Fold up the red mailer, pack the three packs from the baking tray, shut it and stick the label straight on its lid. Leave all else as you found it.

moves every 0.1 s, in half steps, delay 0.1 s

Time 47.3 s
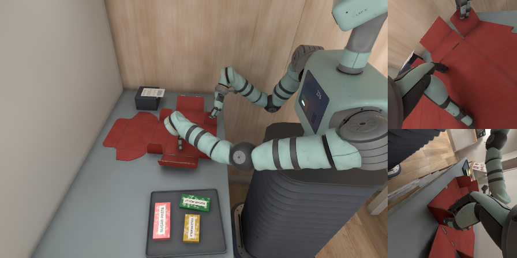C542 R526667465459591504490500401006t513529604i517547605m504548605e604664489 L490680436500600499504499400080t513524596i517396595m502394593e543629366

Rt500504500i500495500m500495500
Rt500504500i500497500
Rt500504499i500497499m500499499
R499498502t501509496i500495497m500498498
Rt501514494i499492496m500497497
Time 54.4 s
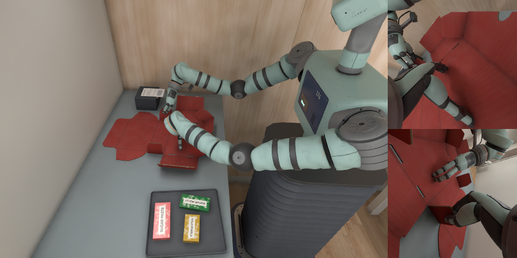C542 R471667471460591505489500401000t512534604i515544605m502544605e558641484 L490680436500600499504499400080t513523596i517397595m502394593e543629366

R522486490
R532486490499500504500 Lt500492504i500507504
R540488492501500506500
R548494493501500506500
R553500492499500504500
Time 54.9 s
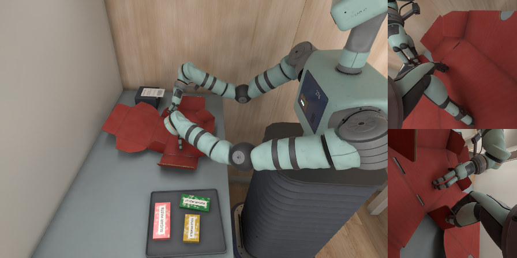C542 R478664469455589505489501401000t511534604i515544605m502544605e564647484 L490680436500600499503499400080t513522596i520396595m505394593e543629366

R553510492499500504500
R549518494501498506500
R545528496e546534489
R538538495500500503500e543530483
R524540496500500503500e536524485
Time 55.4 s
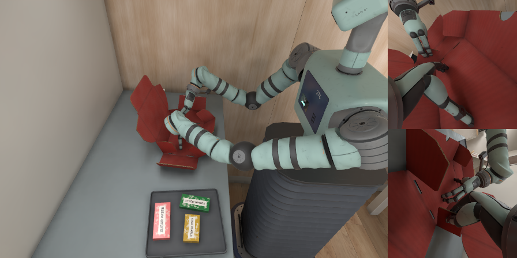C542 R491668468450586505489500401000t510534604i515544605m502543605e577656483 L491680436500600498503498400080t513522596i519396595m504393593e543629367

R513536500 L501510496
R504526501500500500500 L508474491t501494503i499507504e492500475
L517434486
L523412482497500500500t500508496i500496498m500501502
L522418480497500503500t500506497i500500501
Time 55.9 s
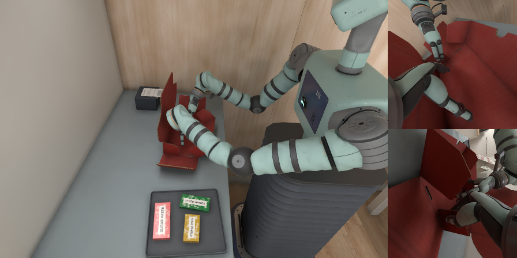C542 R494672467447585505489500401000t511535604i515544605m502543605e583660481 L493671434499600496503496400080t513516599i518402598m503395595e542629361

L522444477498502509500t500500501i500506504m500506505
L521470475498504514500t500492505i500512507m500512508e497506453
L522486474499504517500t500490506i500513507m500512508e501510452
L522494471499504517500t500491505i500512504m500512506
L522498471497504519500i500511502m500512503
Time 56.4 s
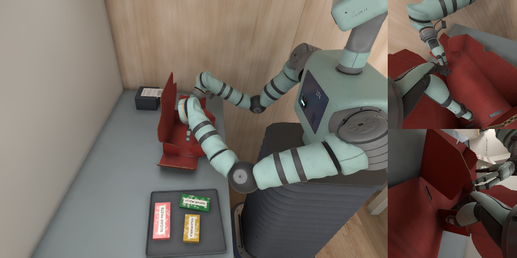C542 R494672467448585505489500401000t511535604i515544605m502543605e583660481 L499660427487599495502495400080t513514602i518411604m503406603e541631349

L522498471497504519500t500492502i500510500m500512501
L520498473497504519500t500489501i500511500m500512500
L520496473497504519500t500491501i500505500m500512500
L519496471497504519500t500491500i500505500m500505500
L519498471499504517500t500495500m500505500
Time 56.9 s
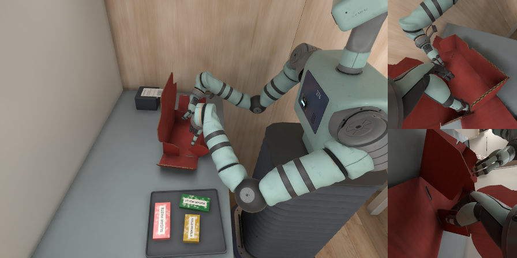C542 R494672467448585505489500401000t511535604i515544605m502543605e583660481 L504659419468595494499493400063t513501605i518426605m503424605e544636337

L520498473499504517500t500496500m500503500
L520498473497502519500t500495500
L520498473497502519500t501494500i500504500
L519498474497504519500t501488500i500508500m500503500
L519498474497504519500t501484499i500510499m500506499
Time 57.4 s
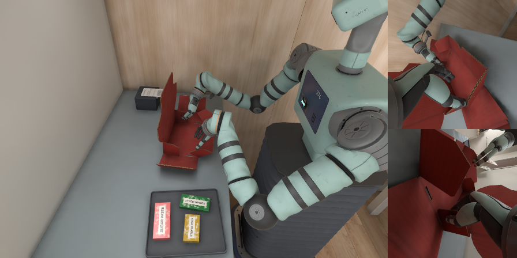C542 R494672467448585505489500401000t511535604i515544605m502543605e583660481 L509659412451587494497491400051t512493605i518430605m503428605e550640328

L519498474499504517500t500502500i500497500m500499500
L513498485498502512500t500508500m500498500
L504500495499500504500
L499500502t500505500
Lt500501500
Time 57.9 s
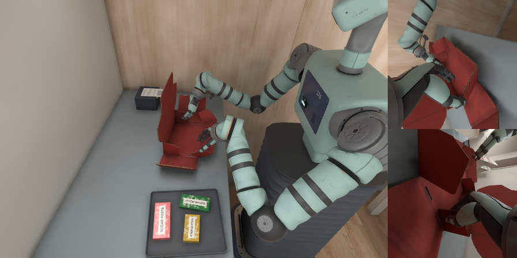C542 R494672467448585506489500401000t511535604i514545605m502543605e583660481 L512659407442581494496490401051t512493605i518429605m503429605e554643321

hold
hold
L497498503
L497500503
hold
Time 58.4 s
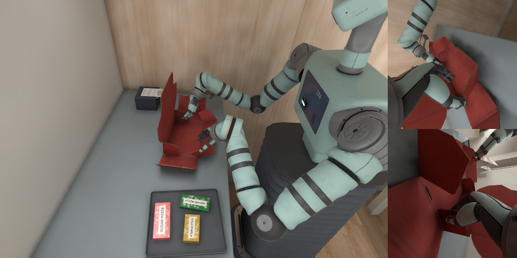C542 R494672467448585506489500401000t511535604i514544605m502543605e583660481 L512659408442581494496490401052t512493605i518429605m503429605e554642322

L499500502
hold
hold
L508504484500504500500
L514512470500506503500t500498500i500503500m500503500
L502528478503504513500t500495500i500505500m500505500e539526475
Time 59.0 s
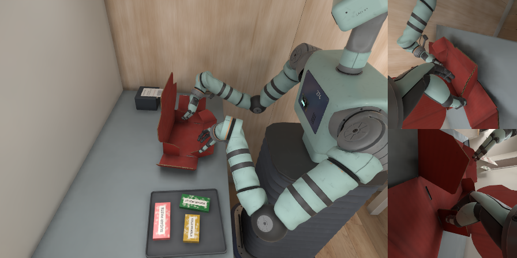C542 R494672467448585505489500401000t511535604i514544605m502543605e583660481 L513660406442581495495490401052t512493605i518429605m503429605e555643320

L487542494504502524500
L479546503504500529500t501500500i500501500m500501500
L476544506504500529500t501494500i500504500m500502500
L475540505502500523500t500499500i500502500m500502500
L472534505501500514500t500496500i500505500m500505500
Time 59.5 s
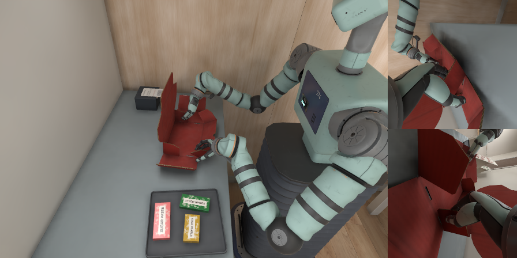C542 R494672467448585506489500401000t511535604i514545605m502543605e583660481 L509670404427568498495492400044t513490605i518433605m503433605e566650317

L465520507501500508500t500496500i500504500m500505500
L460504511
L460494514t500495499i500503500
L462492515t500490498i500506499m500502499
L457496517t501483496i500510498m500505499
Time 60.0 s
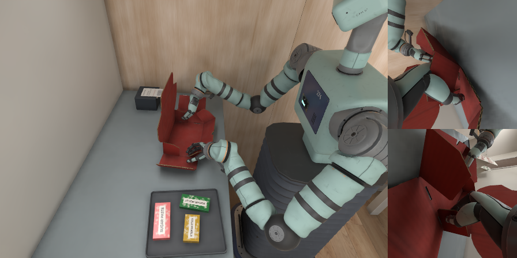C542 R494672467447585506489500401000t510535604i514545605m502543605e583660481 L500673406422563498496492400032t513484605i518439605m503439605e563650320

L456500518t502480494i500513496m500506498
L456506518t501484495i500509497
L459510518t500491498i500507499m500506499
L462518518t500494499i500504500m500505500
L464526515t499497500i500502500
